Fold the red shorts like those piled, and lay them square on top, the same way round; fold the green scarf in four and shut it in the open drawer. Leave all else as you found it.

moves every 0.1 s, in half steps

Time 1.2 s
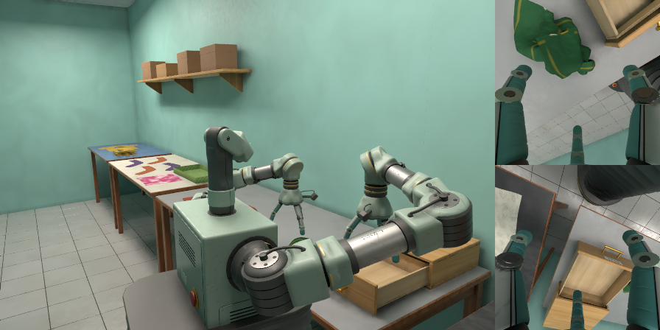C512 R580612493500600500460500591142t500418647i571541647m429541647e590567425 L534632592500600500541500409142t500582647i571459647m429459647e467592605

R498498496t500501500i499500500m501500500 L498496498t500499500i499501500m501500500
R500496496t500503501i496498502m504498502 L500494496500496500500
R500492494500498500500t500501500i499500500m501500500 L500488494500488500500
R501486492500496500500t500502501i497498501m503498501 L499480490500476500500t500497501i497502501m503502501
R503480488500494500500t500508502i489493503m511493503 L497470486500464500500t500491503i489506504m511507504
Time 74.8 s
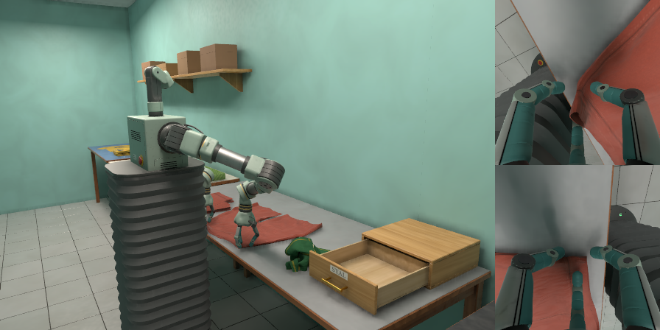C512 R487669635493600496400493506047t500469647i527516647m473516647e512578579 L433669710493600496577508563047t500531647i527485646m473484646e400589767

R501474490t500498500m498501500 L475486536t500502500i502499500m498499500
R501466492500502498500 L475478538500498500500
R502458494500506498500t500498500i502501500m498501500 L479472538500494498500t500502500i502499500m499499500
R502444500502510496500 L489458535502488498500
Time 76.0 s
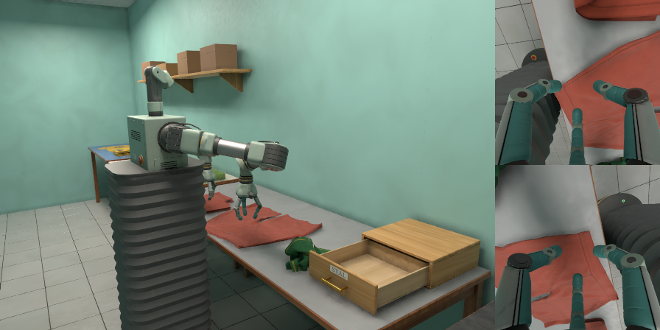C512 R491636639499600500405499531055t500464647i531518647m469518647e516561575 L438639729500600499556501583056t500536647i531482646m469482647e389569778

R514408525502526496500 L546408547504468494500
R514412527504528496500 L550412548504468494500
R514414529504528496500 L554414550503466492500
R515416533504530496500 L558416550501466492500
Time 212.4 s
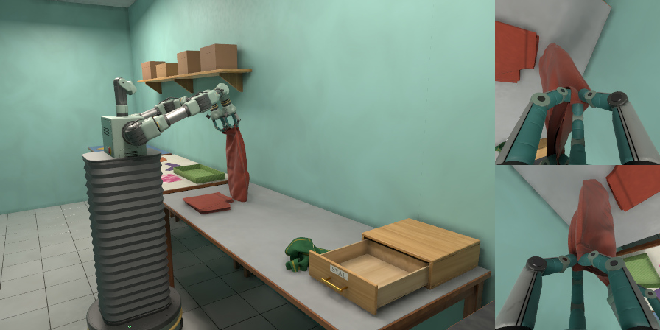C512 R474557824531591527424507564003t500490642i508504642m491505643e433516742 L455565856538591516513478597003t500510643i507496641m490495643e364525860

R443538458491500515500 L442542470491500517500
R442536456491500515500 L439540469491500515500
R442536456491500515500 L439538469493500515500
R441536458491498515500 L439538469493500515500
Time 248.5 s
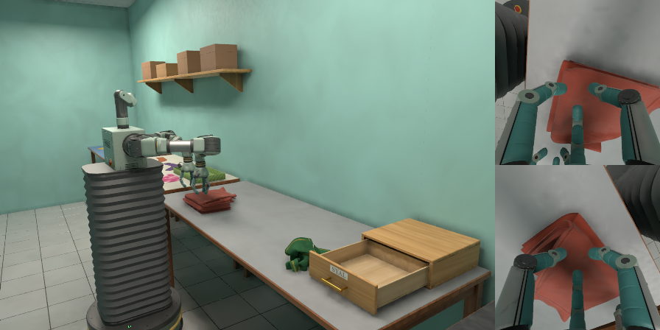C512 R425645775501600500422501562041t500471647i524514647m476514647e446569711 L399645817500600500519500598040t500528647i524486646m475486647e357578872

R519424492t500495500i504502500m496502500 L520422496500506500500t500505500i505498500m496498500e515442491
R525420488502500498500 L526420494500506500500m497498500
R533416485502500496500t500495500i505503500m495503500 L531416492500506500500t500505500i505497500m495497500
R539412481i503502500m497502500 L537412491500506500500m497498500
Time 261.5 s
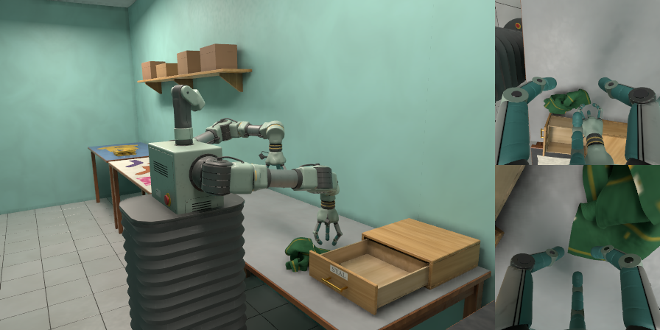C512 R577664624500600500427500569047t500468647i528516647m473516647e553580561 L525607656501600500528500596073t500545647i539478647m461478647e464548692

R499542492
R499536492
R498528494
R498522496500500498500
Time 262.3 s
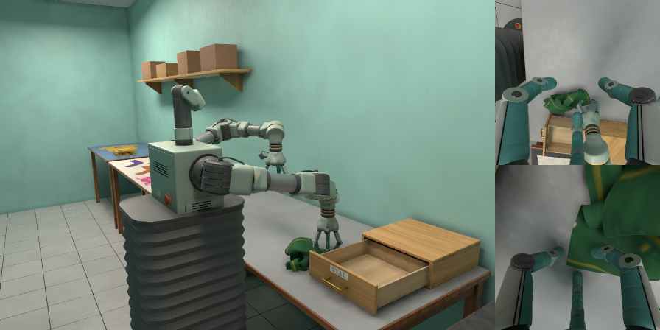C512 R577673623500600500428500569047t500468647i528516646m473516647e552586562 L525607656501600500528500596073t500545647i539478647m461478647e464548692

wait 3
Rt500502499i498499499m502499499
Rt500508498i491495498m509495497
Rt500503499i497499499m503498499
Rt500508498i491495497m509494497
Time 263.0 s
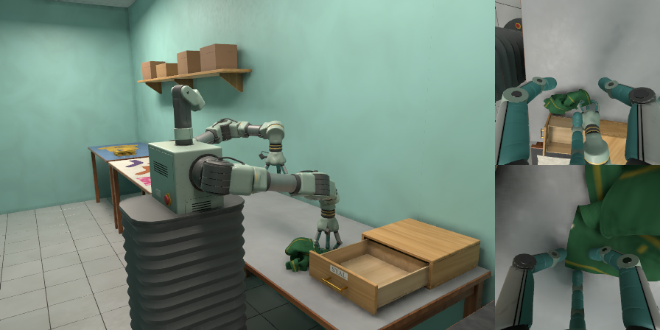C512 R577673623500600500428500569036t500473645i523513645m478513645e552586563 L525607656501600500528500596073t500545647i539478647m461478647e464548692

Rt500498501i501501501m498501501
Rt500505499i493496498m507496498
Rt500511496i486492494m514492494
Rt500514495i484490493m516491493
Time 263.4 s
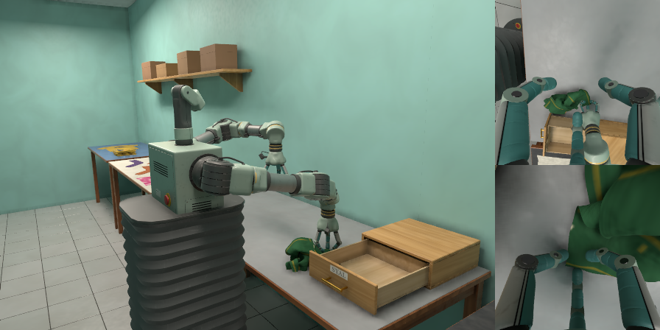C512 R577673623500600500428500569024t500478644i517510643m484509643e552586563 L525607656501600500528500596073t500545647i539478647m461478647e464548692

Rt500515494i482490491m517490491
Rt500507498i492495497m508496497
Rt500504500i495498499m505498499
Rt500500502i498500501m503501501
Rt500503500i494498499m506498499
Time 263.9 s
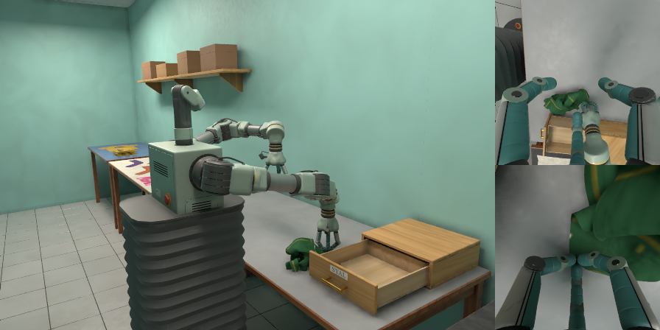C512 R577673623501600500428500569004t500489642i509504642m492504641e552586563 L525607656501600500528500596073t500545647i539478647m461478647e464548692

Rt500502500i495499499m505499499
Rt500506498i491496496m510496496
Rm509496496
Rt500512494i485492490m516492490
Rt500513493i482491488m518491488
Rt500521487i473486478m527486478
Rt500522485i471486476m528485476
Rt500523484i470485474m529485474
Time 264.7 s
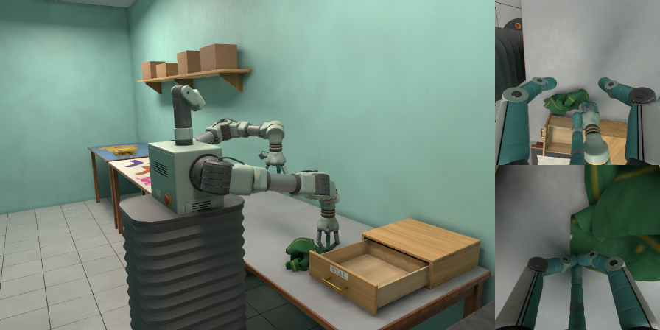C512 R577673623501600500428500569001t500492643i508503642m492503642e552586562 L525607656501600500528500596073t500545647i539478647m461478647e464548692

Rm530484474
Rt500523484
Ri470484473
hold
Rm530484473
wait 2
R496494496
R496488496
R496478496
R494468496
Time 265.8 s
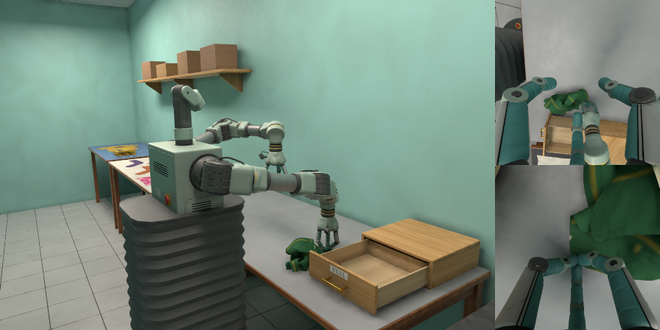C512 R577672623500600500428500569001t500492643i508503642m492503642e552585562 L525607656501600500528500596073t500545647i539478647m461478647e464548692

R492458497500500502500
R490452495
R488446495
R486440497
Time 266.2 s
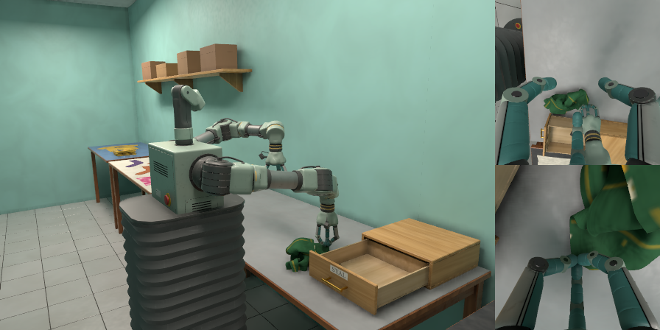C512 R576665623500600500428500569001t500492643i508503642m492503642e554581560 L525607656501600500528500596073t500545647i539478647m461478647e464548692

R480434498
R478428498
R472422498
R468418498
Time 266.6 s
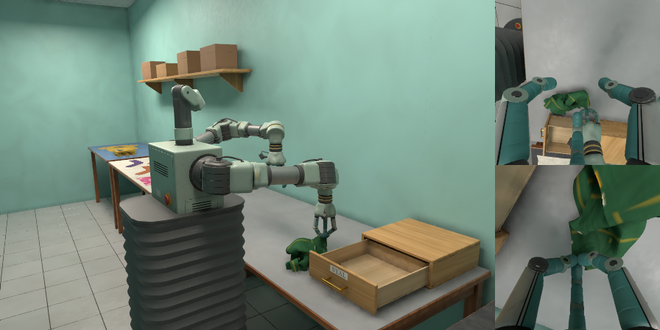C512 R573655623500600500428500569001t500492643i508503642m492503642e556573557 L525607656501600500528500596073t500545647i539478647m461478647e464548692

R466410499
R464408497
R466416499
R470432498
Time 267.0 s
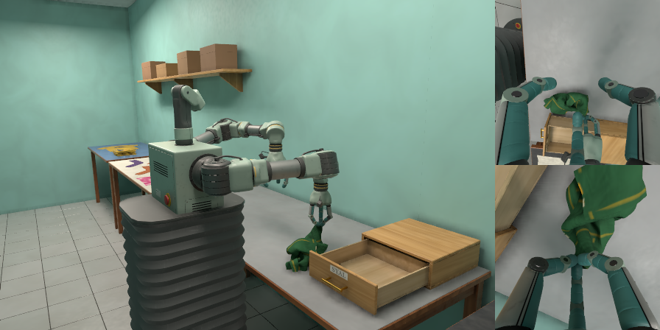C512 R568642623500600500428500569001t500492643i508503642m492503642e556564555 L525607656501600500528500596073t500545647i539478647m461478647e464548692

R480454498
hold
hold
hold
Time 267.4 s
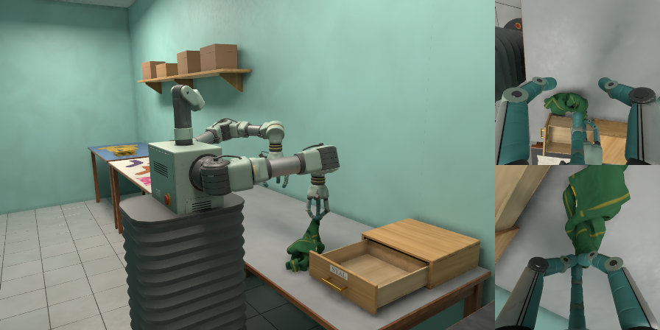C512 R566637623500600500428500569001t500492643i508503642m492503642e556561554 L525607656501600500528500596073t500545647i539478647m461478647e464548692

hold
hold
hold
hold
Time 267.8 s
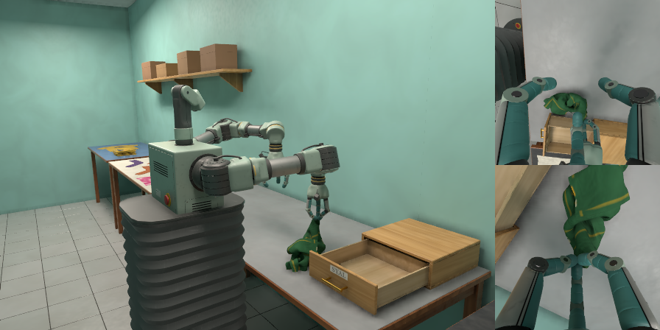C512 R566637623499600500428500569001t500492643i508503642m492503642e556561554 L525607656501600500528500596073t500545647i539478647m461478647e464548692

hold
hold
hold
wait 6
R492482497 L490496507500502500500
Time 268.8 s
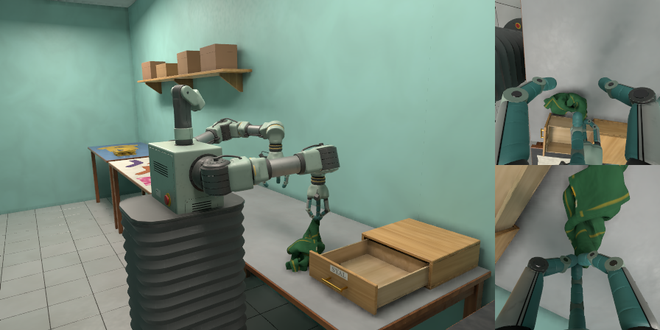C512 R566637623500600500428500569001t500492643i508503642m492503642e556561554 L525607656501600500528500596073t500545647i539478647m461478647e464548692

R485466493 L483494517
R475440492 L470492530498504500500
R467420488 L461492541496504498500t500499500i499501500m501501500
R461406489e493436490 L456492550496506498500i499500500m501500500
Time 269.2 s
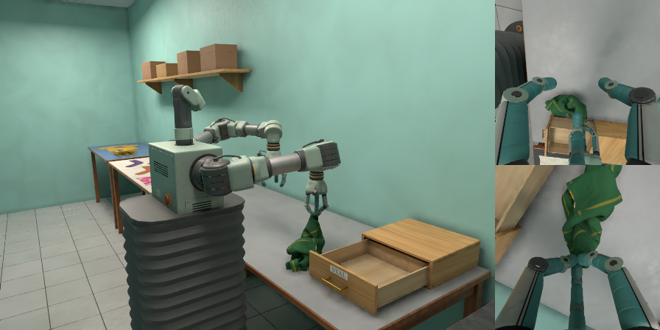C512 R563630622500600500428500569001t500492643i508503642m492503642e556556553 L522606660501600499530501595073t500545647i539478647m461478647e460548695

R459400489 L454492552496506498500
R457398489 L454490552496506498500t500499500i499500500m501500500
R459398489 L456492550496506498500m501501500
R461398491500498500500 L458492547498506498500t500495499i495503499m506504499
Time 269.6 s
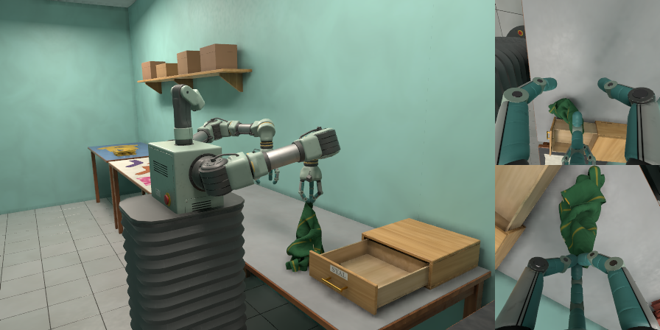C512 R557615621500600500428500569001t500492643i508503642m492503642e555545550 L515605668502600497533502594071t500544647i538478647m462478647e450548700

R461398491 L459492543498508498500t500499500i500501500m500501500
R461396493 L461492541498506498500i499501500m501500500
R461396493 L461492539496506496500t500501500
R463396495 L463494537496506496500
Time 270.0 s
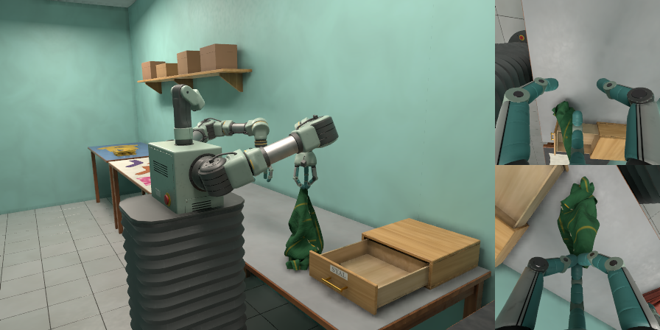C512 R552599620500600500427500569001t500492643i508503642m492503642e552535549 L509604675503600495536504593067t500542647i536479646m464479647e442548704

R465396495 L465494537496506496500t500499500i499500500m501501500
R466396497 L466496533496506498500m500501500
R468396496502500500500 L468496531496506498500m501501500
R468396496506500498500 L470496528t500499500
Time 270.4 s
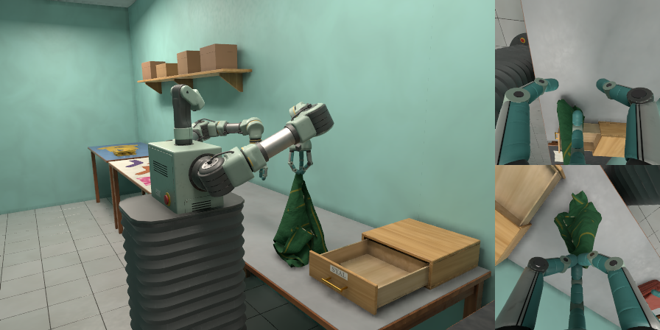C512 R547584620500600500427500569001t500492643i508503642m492503642e548526549 L504604681504600492539505592066t500541647i536479646m465480647e434549706

R468396498508500497500 L470496526496504498500
R470396498510500497500 L472496524496504496500i499501500
R470396498510500497500 L472498522m501500500
R470394500512500497500 L474498522496502496500t500496499i495503499m506503499
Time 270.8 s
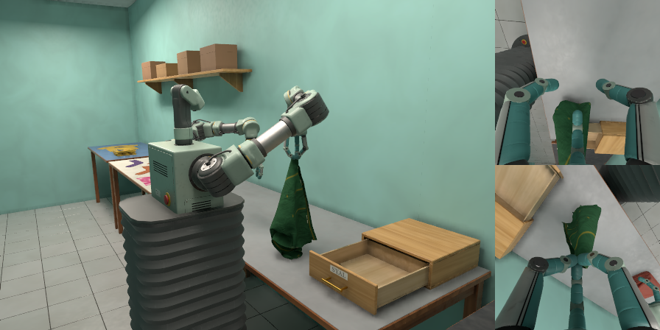C512 R542568620502600505427498569001t500492643i508503642m492503642e543517547 L500604685506599490542507591065t500541647i535480646m465480647e428550708

R470394500512500495500 L474498522496502496500t500499500i499500500m501500500
R470394500512500495500 L474496522496502496500t500496499i495503499m505503499
R470396500512500497500 L475496520496502496500t500500501i501500501m498499501
R470394502512500497500 L475496518496502496500m498499500
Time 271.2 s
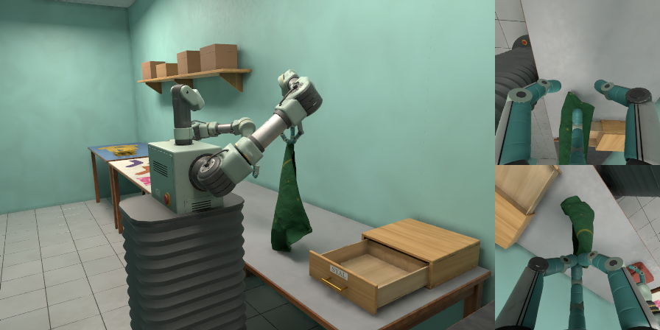C512 R538552621504599511427495568001t500492643i508503642m492503642e538509546 L496604689507599488543508590057t500537646i532482646m469482646e423552709

R470396502512500497500 L477496518496502496500i502499501m498499501
R472394504512500495500 L479498516496504496500m499500500
R472394506510500495500 L479498514t500499500i499500500
R472394506510500497500 L481498512496502496500
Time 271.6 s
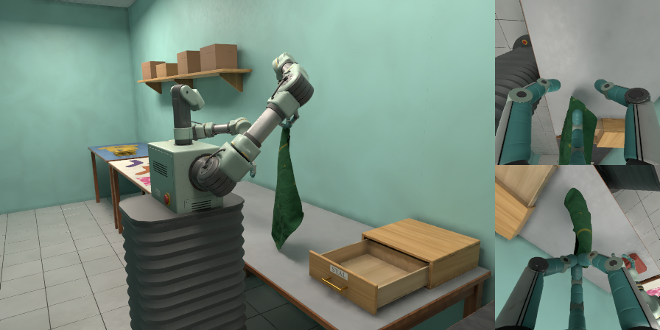C512 R534536622506598517427493568001t500492643i508503642m492503642e530502546 L493604692509598485544510589061t500538647i533481647m467481647e418553709

R475396508512500497500 L483496509496502496500
R478410506510500497500 L485496507
R482428503508500497500 L488496505498502498500
R490454501
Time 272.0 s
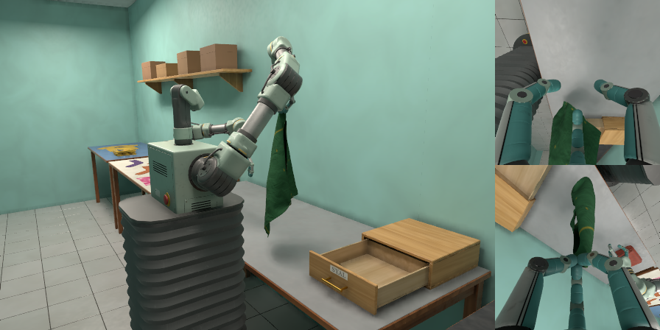C512 R530522624507597521427491568001t500492643i508503642m492503642e522496548 L490604694510598483545511589060t500538647i533481647m467481647e415554710

hold
R498488496502500500500
L500498496
hold
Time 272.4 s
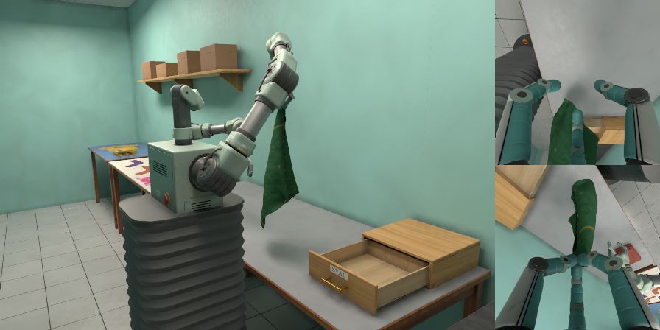C512 R530519625507597522427490568001t500492643i508503642m492503642e521495549 L490604694510598483545511588060t500538647i533481647m467481647e414554710

R498498496
R498498496
hold
hold
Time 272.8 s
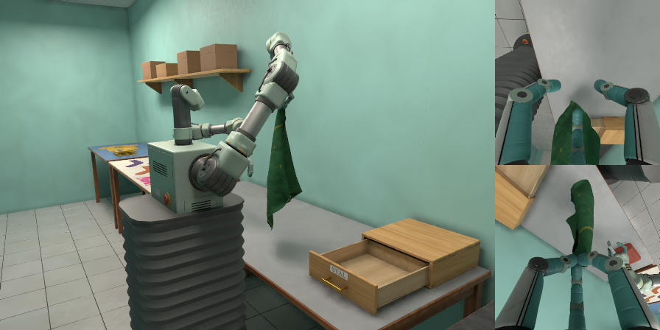C512 R530519624507597523427490567001t500492643i508503642m492503642e521495549 L490604694510598483545511588060t500538647i533481647m467481647e414554710

R500500494 L502496496
hold
hold
hold
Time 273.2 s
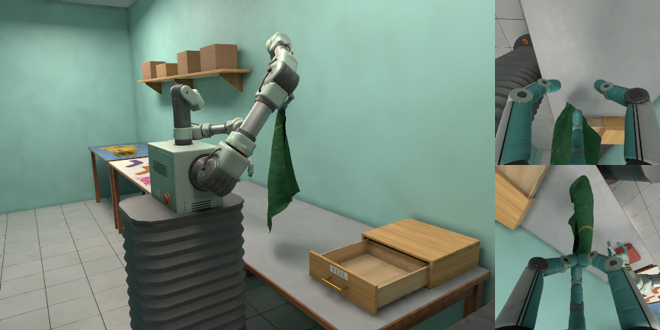C512 R530519624507597523427490567001t500492643i508503642m492503642e521495548 L490604694510598483545511588060t500538647i533481647m467481647e414554710

hold
L498498496
hold
hold
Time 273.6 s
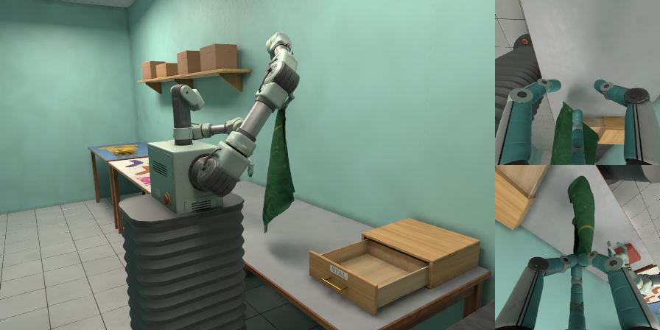C512 R530519624507597523427490567001t500492643i508503642m492503642e521495548 L490604694510598483545511588060t500538647i533481647m467481647e414554710

hold
hold
hold
hold
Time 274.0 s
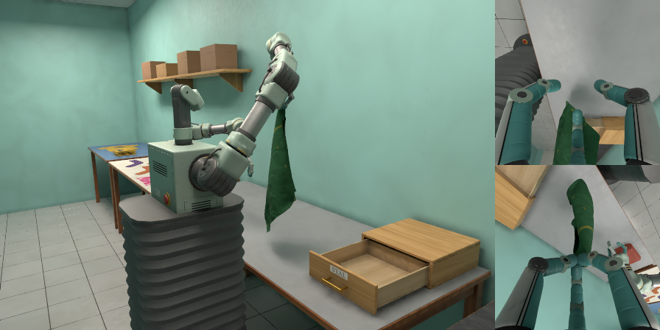C512 R530519624507597523427490567001t500492643i508503642m492503642e521495548 L490604694510598483545511588060t500538647i533481647m467481647e414554710

hold
hold
hold
hold
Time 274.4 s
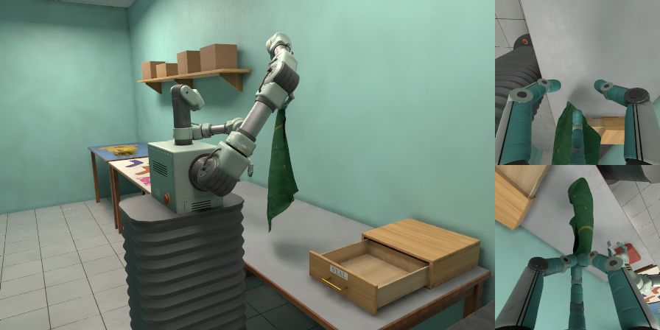C512 R530519624507597523427490567001t500492643i508503642m492503642e521495548 L490604694510598483545511588060t500538647i533481647m467481647e414554710

hold
hold
hold
hold
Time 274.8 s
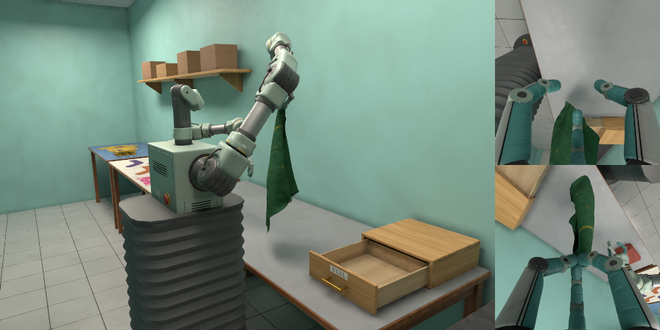C512 R530519624507597523427490567001t500492643i508503642m492503642e521495548 L490604694510598483545511588060t500538647i533481647m467481647e414554710

hold
hold
hold
hold
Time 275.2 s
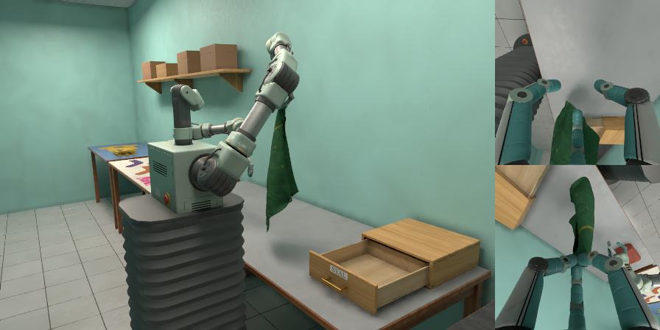C512 R530519624507597523427490567001t500492643i508503642m492503642e521495548 L490604694510598483545511588060t500538647i533481647m467481647e414554710

hold
hold
hold
hold
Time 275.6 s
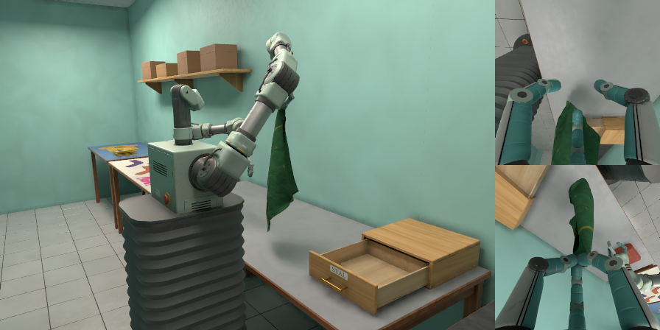C512 R530519624507597523427490567001t500492643i508503642m492503642e521495548 L490604694510598483545511588060t500538647i533481647m467481647e414554710

hold
hold
hold
hold
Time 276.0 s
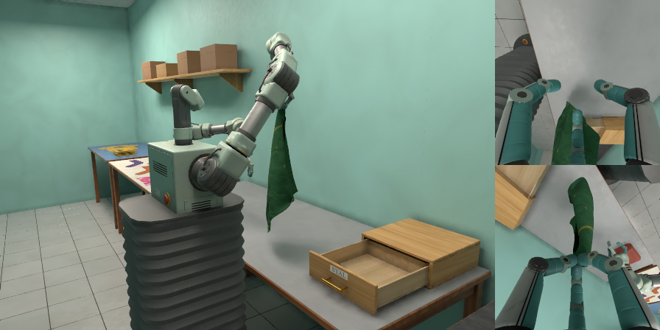C512 R530519624507597523427490567001t500492643i508503642m492503642e521495548 L490604694510598483545511588060t500538647i533481647m467481647e414554710

hold
hold
hold
hold
hold
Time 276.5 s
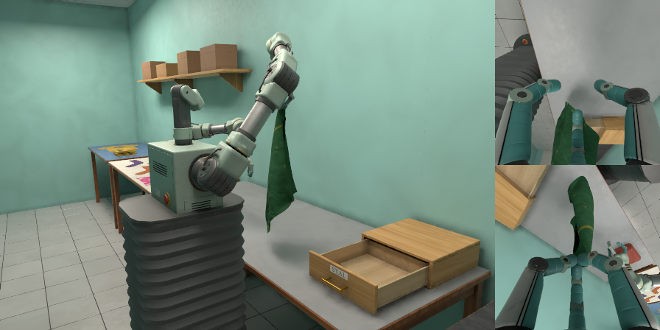C512 R530519624507597523427490567001t500492643i508503642m492503642e521495548 L490604694510598483545511588060t500538647i533481647m467481647e414554710

hold
hold
hold
hold
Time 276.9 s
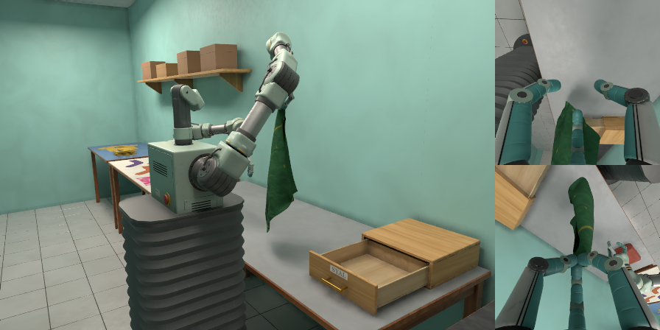C512 R530519624507597523427490567001t500492643i508503642m492503642e521495548 L490604694510598483545511588060t500538647i533481647m467481647e414554710

hold
hold
hold
hold
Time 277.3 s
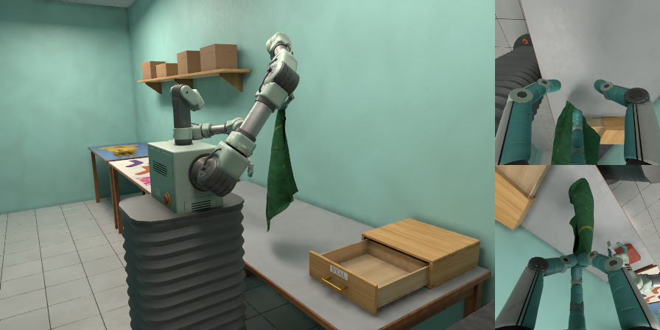C512 R530519624507597523427490567001t500492643i508503642m492503642e521495548 L490604694510598483545511588060t500538647i533481647m467481647e414554710

hold
hold
hold
hold
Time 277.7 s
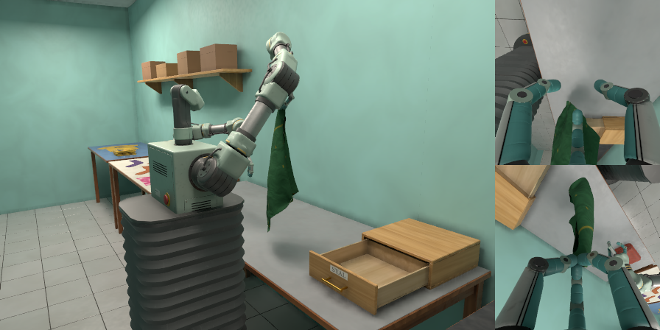C512 R530519624507597523427490567001t500492643i508503642m492503642e521495548 L490604694510598483545511588060t500538647i533481647m467481647e414554710

hold
hold
hold
hold
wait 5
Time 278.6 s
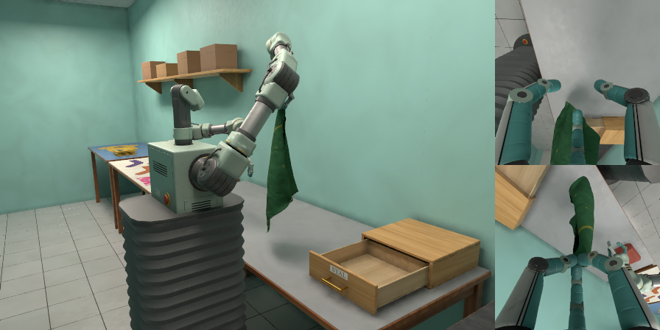C512 R530519624507597523427490567001t500492643i508503642m492503642e521495548 L490604694510598483545511588060t500538647i533481647m467481647e414554710

hold
hold
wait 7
R502498494500496498500 L504496496496502498500
R505498492500490496500 L510496493494506494500m501500500
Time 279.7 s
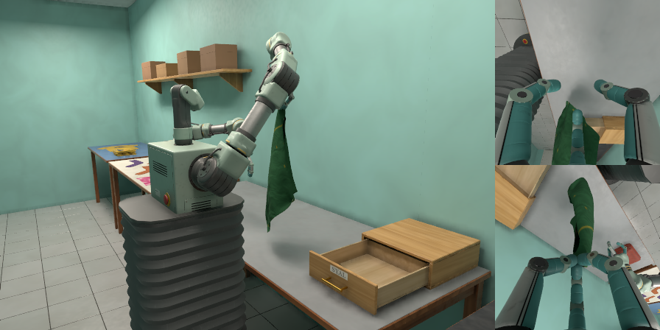C512 R530519624508597523426490567001t500492643i508503642m492503642e521495548 L491604694511598482546511588060t500538647i533481647m467481647e414554710

R509498489498480494500 L517494489489510491500
R513498487497474492500 L521494486487514487500
R515498485495470492500 L525494484485516483500
R517498483495468492500 L527494486483516483500
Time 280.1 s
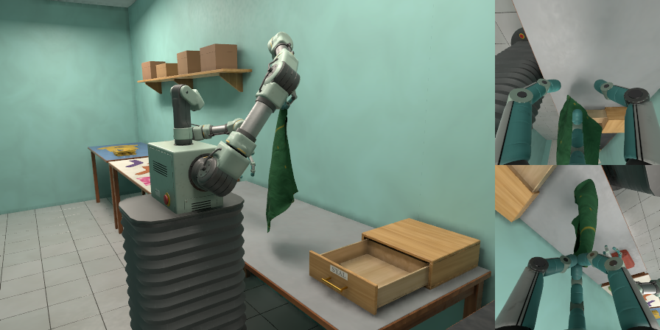C512 R532519623508597522418494557001t500492643i508503642m492503642e521495548 L494603692515595474553514584059t500538647i532481647m467481647e415556710

R517498483495466492500 L527494484483516483500
R517498483495466490500 L529494484483516483500
R517498483495466490500 L529494484483516481500
R517498483495466490500 L529494484483516481500
